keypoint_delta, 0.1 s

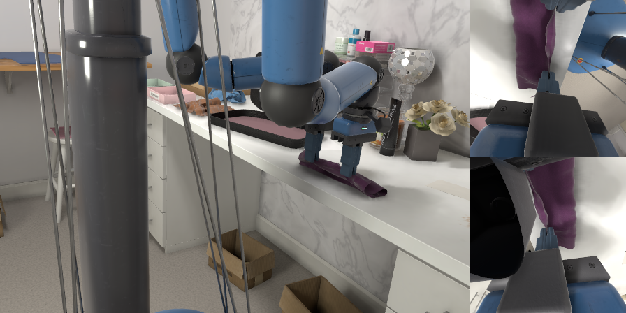R 282 330 906, -1 100 0, 85 1 52, 2. L 213 330 999, -1 100 -1, -85 -1 -53, 2. Base. Camera 1126, 2 32 95, 100 -6 0

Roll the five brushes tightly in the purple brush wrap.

R500501500496500498504500502 L500501501495500497503501502 B500500500
